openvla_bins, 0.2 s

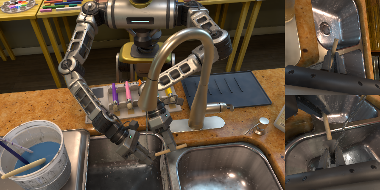R 23 227 836, 75 64 15, -17 42 -89, 15. L 103 175 798, 42 91 2, -30 16 -94, 10. Base. Camera 1626, -4 -71 -71

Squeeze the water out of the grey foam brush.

125 118 127 128 128 128 29 125 118 128 128 128 128 0 128 128 128
